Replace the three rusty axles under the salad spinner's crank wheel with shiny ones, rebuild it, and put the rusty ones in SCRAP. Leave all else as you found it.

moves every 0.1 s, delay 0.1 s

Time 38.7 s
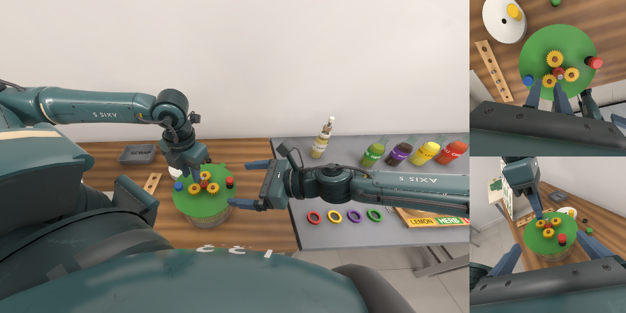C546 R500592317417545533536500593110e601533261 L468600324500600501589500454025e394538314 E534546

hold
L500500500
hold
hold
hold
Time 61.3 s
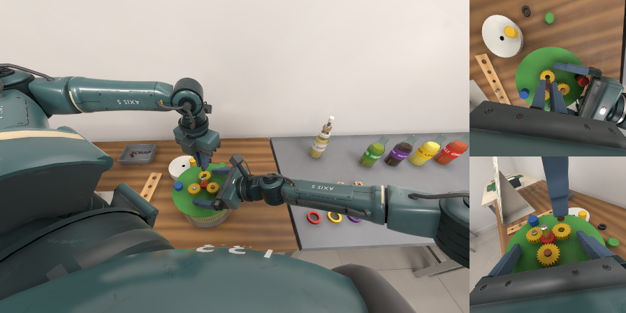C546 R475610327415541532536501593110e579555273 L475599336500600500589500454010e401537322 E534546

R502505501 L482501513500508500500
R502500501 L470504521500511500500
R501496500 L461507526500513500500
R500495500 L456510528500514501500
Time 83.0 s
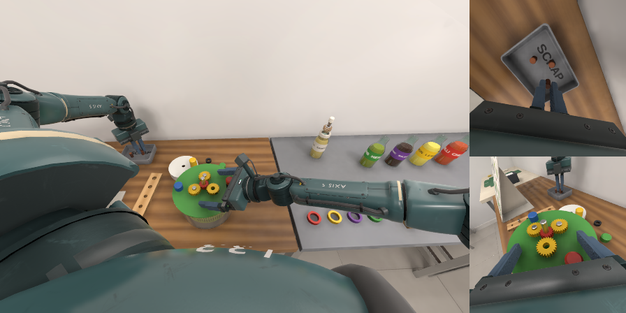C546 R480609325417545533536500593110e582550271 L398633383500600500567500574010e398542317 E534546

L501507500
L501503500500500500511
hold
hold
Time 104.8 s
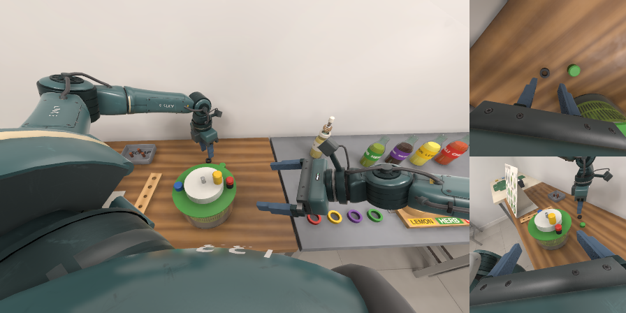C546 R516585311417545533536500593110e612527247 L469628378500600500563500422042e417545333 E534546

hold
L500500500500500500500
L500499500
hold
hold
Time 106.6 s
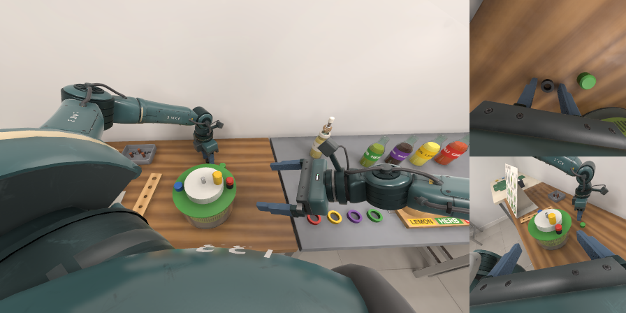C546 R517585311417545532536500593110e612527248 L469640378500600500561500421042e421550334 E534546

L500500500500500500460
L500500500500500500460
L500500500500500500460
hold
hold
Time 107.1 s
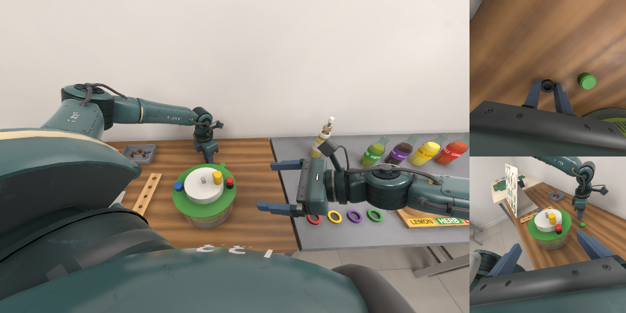C546 R517585311417545532536500593110e612527248 L469640378500600500561500421024e421550334 E534546

hold
L500498500
L500490500
L500479498
L500468491500502500500
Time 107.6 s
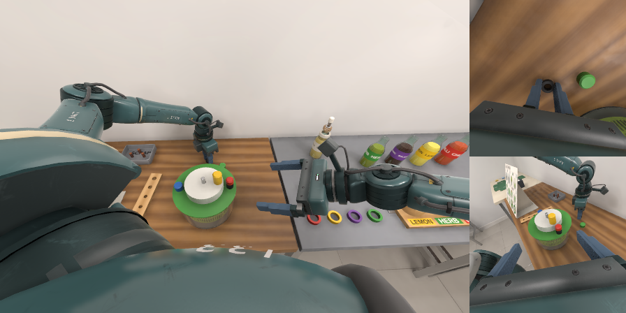C546 R516585311417545532536500593110e612527247 L470637378500600500561500421024e419548333 E534546

L501461482500504500500
L501458475500507500500
L501457471500508500500
L501458469499507500500
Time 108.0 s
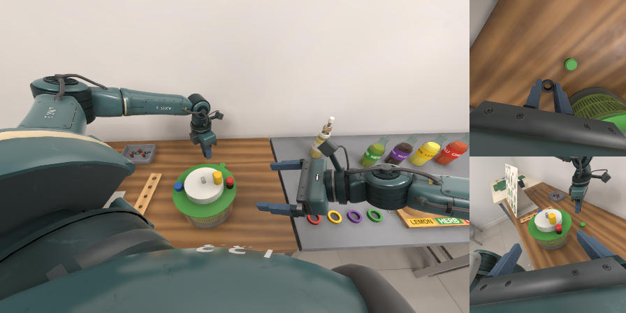C546 R516585311417545532536500593110e612527248 L470621370500600501555501417024e410542329 E534546

L502459466499505500500
L503463463
L503467460499498501500
L504470457499495500500
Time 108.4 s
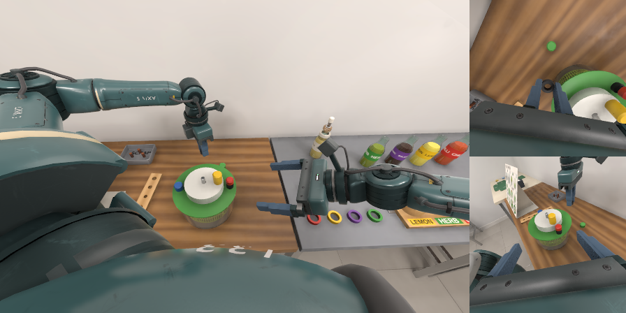C546 R517585311417545532536500593110e612527248 L471605356501600501550500414024e403539323 E534546

L505473455499493500500
L506476453499493500500
L506479455499493500500
L505486463499495500500
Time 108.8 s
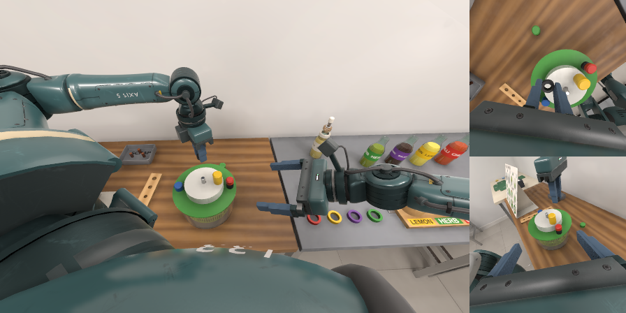C546 R517585311417545532536500593110e612527248 L473594337500600501558500419024e400538320 E534546

L503494474
L502498486
L501499495
L501500499
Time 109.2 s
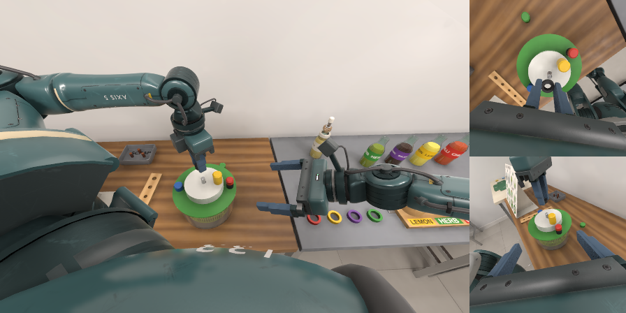C546 R517585311417545532536500593110e612527248 L475591328500600500561500421024e400537320 E534546

hold
hold
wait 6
L501509500
L501517499
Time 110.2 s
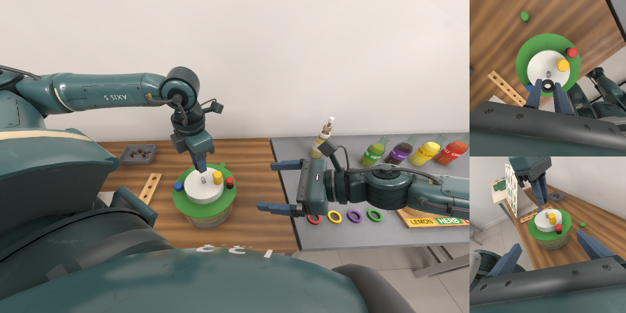C546 R516585311417545532536500593110e612527248 L475591328500600500561500420024e400538320 E534546

L501522499
L501522499
L501518499
L500513500
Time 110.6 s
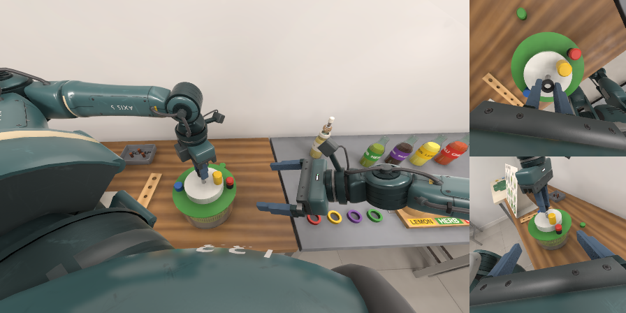C546 R517585311417545532536500593110e612527248 L475600327500600500561500420024e401539321 E534546

L500511500
L500512500
L500513500e502499503
L500512500
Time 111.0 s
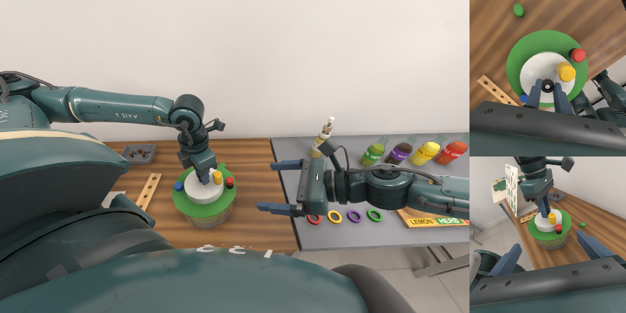C546 R517585311417545532536500593110e612527248 L475605327500600500561500420024e401540321 E534546

L500507500
L500503500
hold
hold
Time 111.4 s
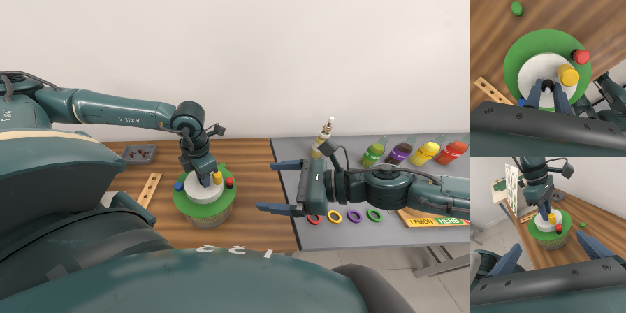C546 R517585311417545533536500593110e612527248 L475607328500600500561500421024e402540322 E534546

L500501500500500500517
L500500500
hold
L500498500
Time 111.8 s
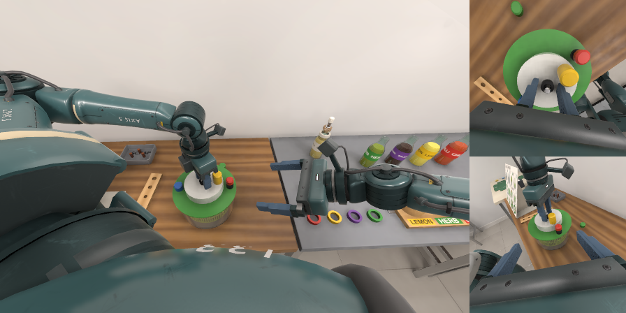C546 R516585311417545532536500593110e612527248 L475607327500600500561500421041e402540321 E534546

L500488500
L500477502
L502472515500502500500
L505476530500506500500
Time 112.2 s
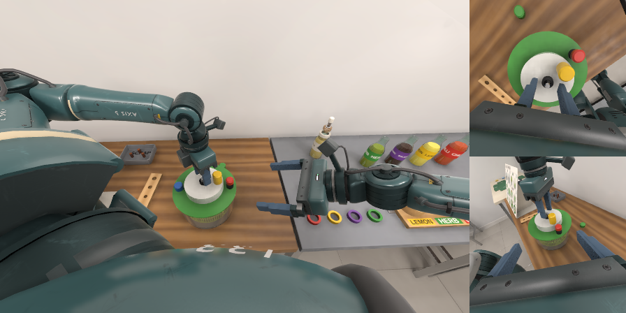C546 R517585311417545533536500593110e612527248 L476600330500600500560500420041e401538321 E534546

L509491541500509500503
L512509546500510501500
L513523545500508501500
L513531542e522504517
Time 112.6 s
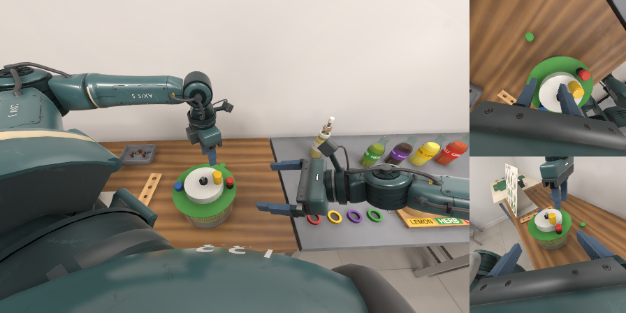C546 R516585311417545533536500593110e612527248 L480601348500600500549500413044e408539327 E534546

L511536540501498499500e522504515
L509538539501493499500
L507541536501490500500
L506541531501490500500
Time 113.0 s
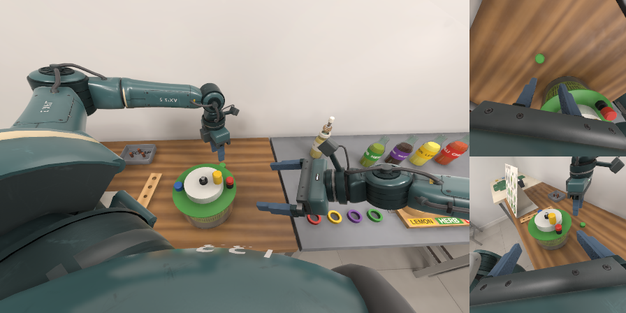C546 R516585311417545533536500593110e612527248 L484616364500600500555500417044e418542334 E534546

L503536521501493500500
L501527511500496500500
L501516504
hold
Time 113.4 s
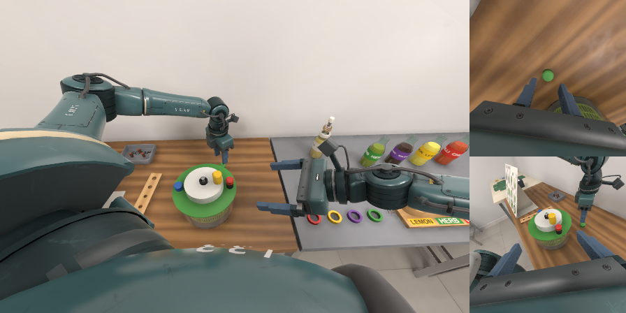C546 R516585311417545532536500593110e612527248 L484628370500600499561500421044e424546336 E534546

hold
L500500500
hold
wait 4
L500507500
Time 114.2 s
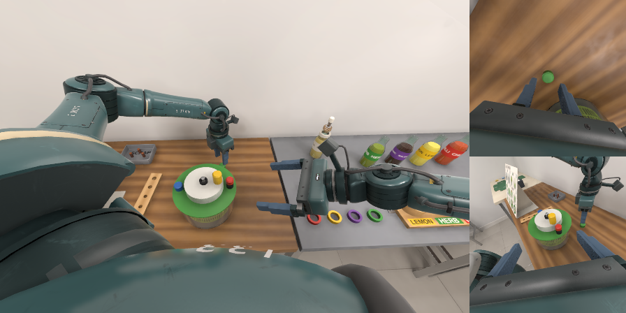C546 R517585311417545532536500593110e612527248 L485628370500600500561500421044e424546336 E534546

L500515500
L501521500
L501522500
L500519500
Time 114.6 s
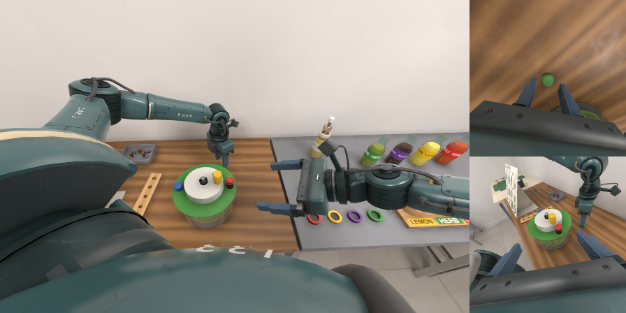C546 R517585311417545533536500593110e612527248 L485634370500600500561500421044e426549336 E534546

L500514500
L500507500
hold
hold
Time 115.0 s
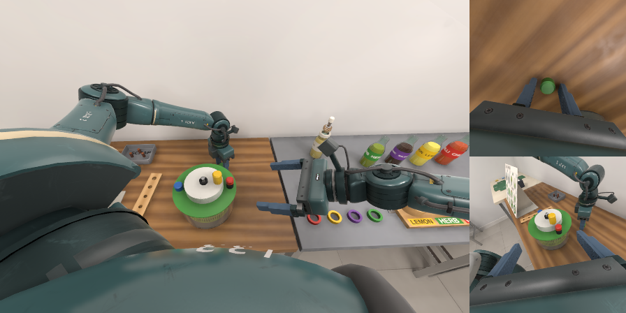C546 R517585311417545532536500593110e612527248 L485639370500600500561500421044e427551337 E534546

L500500500500500500460
L500500500500500500460
L500500500500500500460
hold
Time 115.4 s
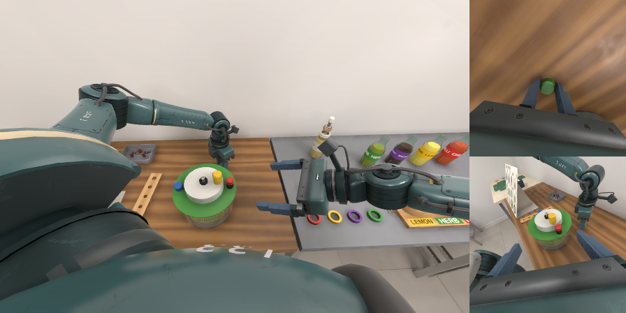C546 R517585311417545532536500593110e612527248 L485639370500600500561500421027e427551337 E534546

hold
hold
L500495500
L500485500
L499473498
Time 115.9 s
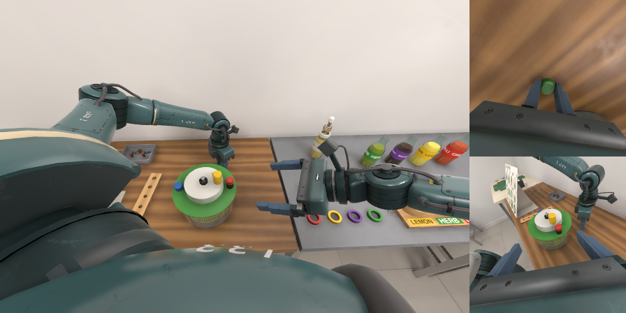C546 R516585311417545532536500593110e612527247 L485638370500600500561500421027e426550336 E534546

L496463493500502500500
L494457487500504500500
L493454483500505500500
L493453480500505500500
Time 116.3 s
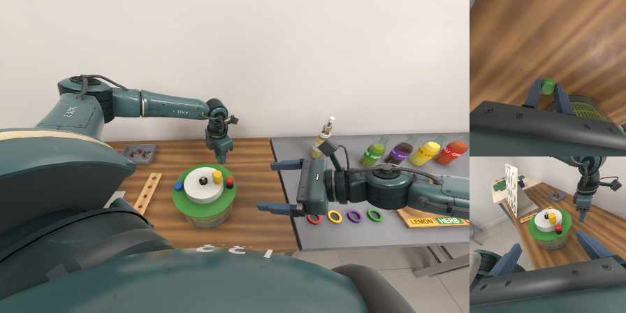C546 R516585311417545532536500593110e612527248 L483622366500600500558500419027e418544333 E534546

L492454477500504500500e481484490
L492457473e481485489
L492460469
L491465465499498500500
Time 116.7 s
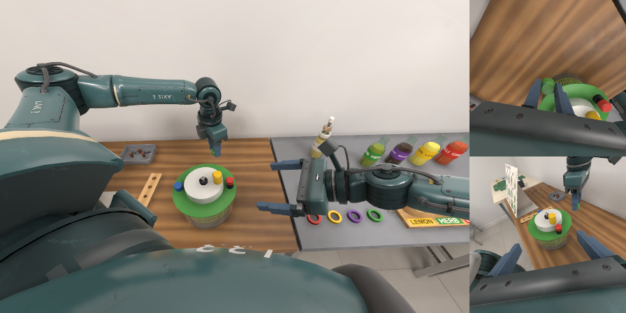C546 R517585311417545532536500593110e612527248 L480604356501600501554501416027e410538328 E534546

L491469460499496501500
L491475457499496501500
L491480455499496500500
L492487459499496500500
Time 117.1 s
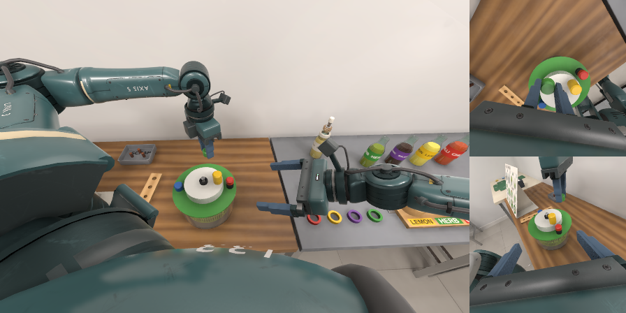C546 R517585311417545532536500593110e612527248 L477591339500600501558501419027e403536322 E534546

L494495468
L498500480
L499501492499499500500
hold
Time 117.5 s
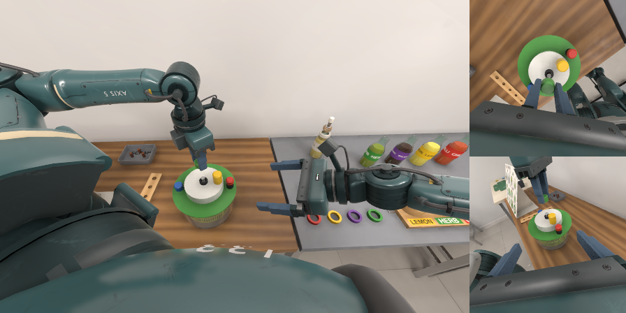C546 R517585311417545532536500593110e612527248 L475589328500600500561500420027e400537320 E534546

L500500500
hold
hold
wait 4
L501509500
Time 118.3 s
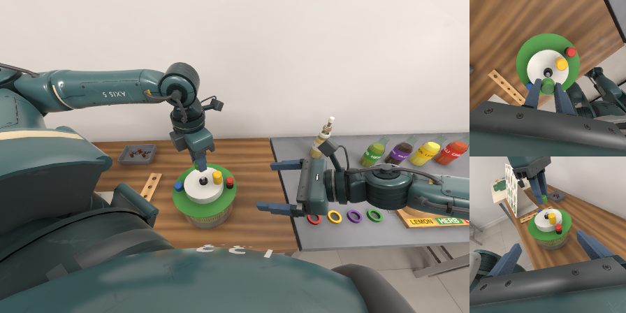C546 R516585311417545532536500593110e612527248 L475589328500600500561500421027e400537320 E534546

L501519500
L501525500
L501524500
L500519500
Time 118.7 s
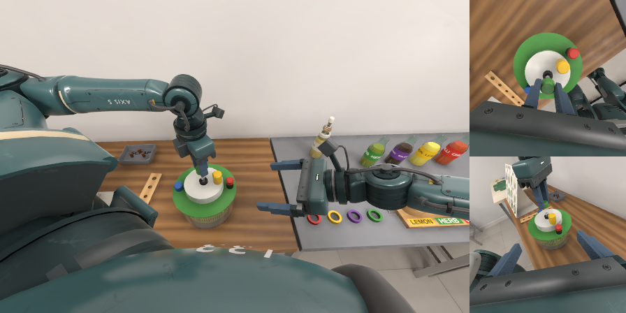C546 R516585311417545532536500593110e612527248 L475597328500600500561500421027e401538321 E534546

L500513500
L500511500
L500511500
L500512501
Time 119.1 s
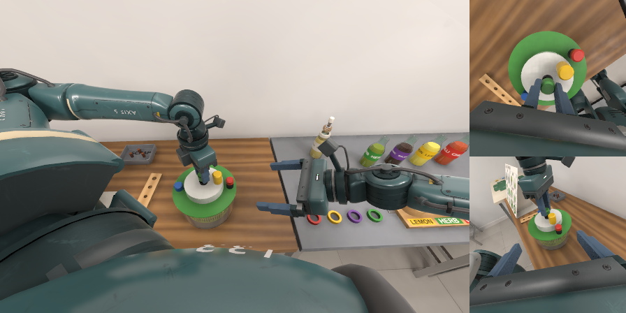C546 R517585311417545532536500593110e612527248 L475603328500600500561500421027e401539321 E534546

L500512500
L499514500
L499517500
L499518500
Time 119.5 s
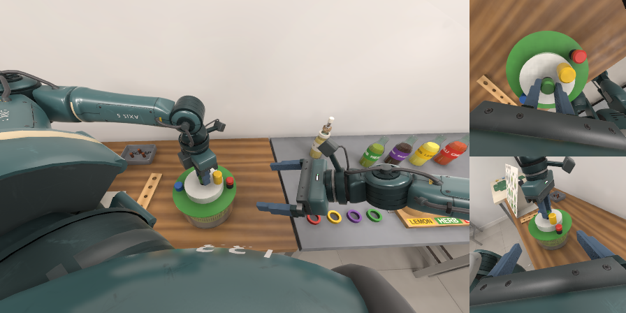C546 R516585311417544533536500593110e612528248 L476604328500600501561501421027e401540322 E534546

hold
hold
hold
L497510500
L497503500
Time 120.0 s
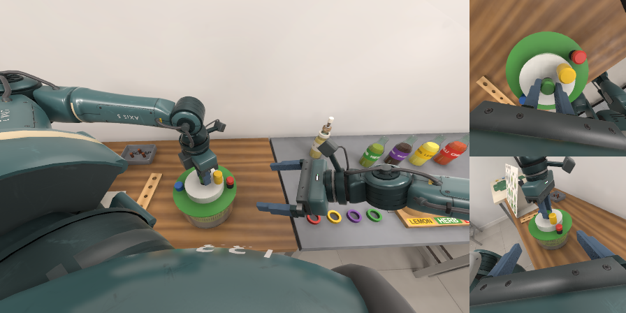C546 R516585311417544533536500593110e612528248 L476605329501600502561501421027e401540322 E534546

L498498500
L498494499
L499490499
L500490499
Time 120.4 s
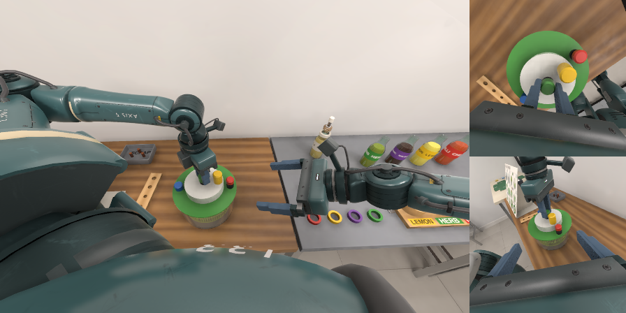C546 R516585311417545532536500593110e612527247 L475603328500600500561500421027e401539321 E534546

L500493500
hold
hold
hold
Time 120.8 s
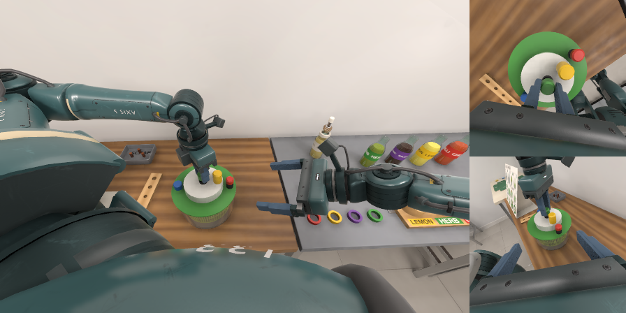C546 R517585311417545532536500593110e612527247 L475601328500600500561500421027e401539321 E534546

L500502500
L500505500
L500507499
L500507499
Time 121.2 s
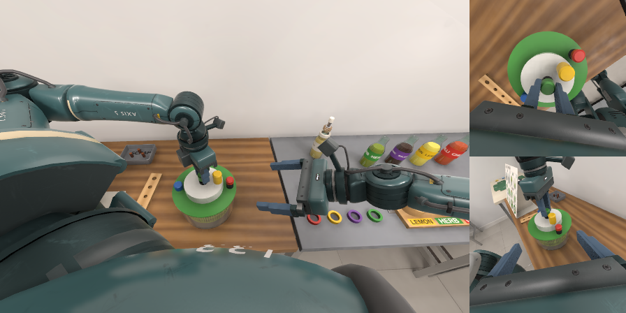C546 R517585311417545532536500593110e612527247 L475603328501600500561500421027e401539321 E534546

L500505500
L500503500500500500516
hold
hold
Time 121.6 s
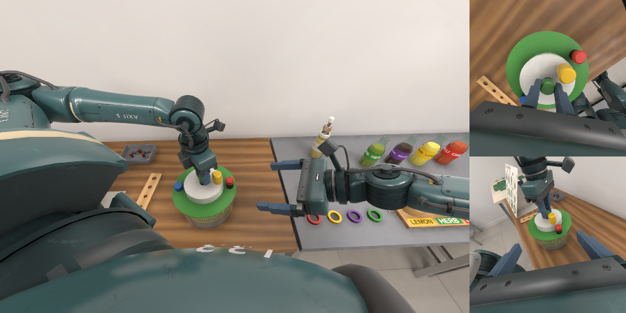C546 R517585311417545533536500593110e612527248 L475604328500600500561500421036e401540321 E534546

hold
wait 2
L500499500
L500490500
L499478501500500500527
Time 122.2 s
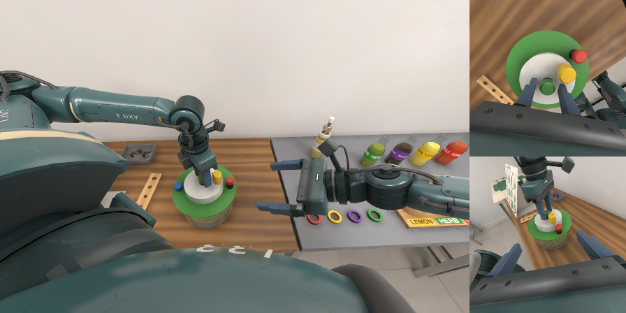C546 R516585311417545532536500593110e612527247 L475603328500600500561500421043e401539321 E534546

L495468508500498500500
L489462514500497500500
L480461515500497500500
L472464510500498500500
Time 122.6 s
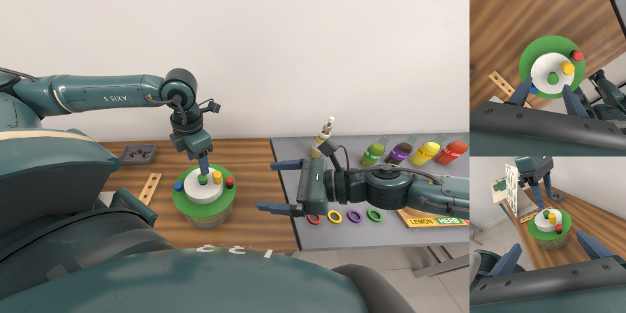C546 R516585311417545532536500593110e612527247 L471588332501600500564500423069e397537317 E534546

L468471494500500501500
L467477480500503501500e476505468
Re500499500 L473483478500504501500e481508471
L481487485e488508480
